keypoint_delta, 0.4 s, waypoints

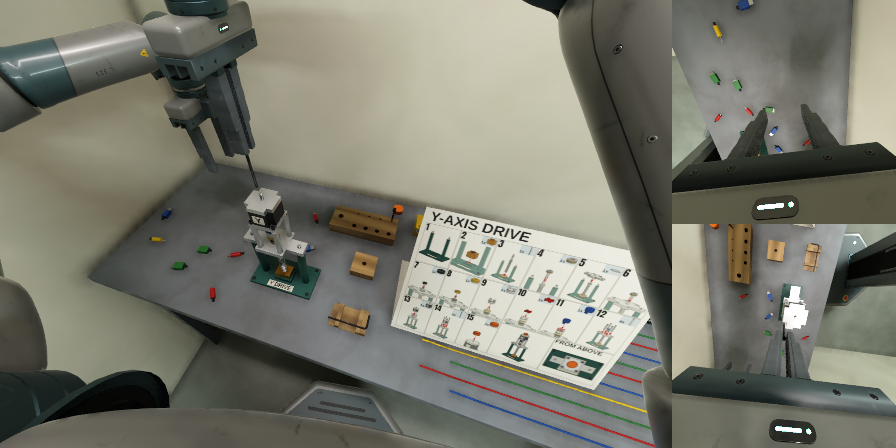R -149 227 358, 0 100 0, -31 0 -95, 7. L -298 391 544, 0 100 -1, 31 0 95, 60. Base. Head 9 50. Camera 1398, 0 77 64, 100 0 0

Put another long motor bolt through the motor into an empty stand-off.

R499547500500501496502501504 L500500500 B500500500 E500499
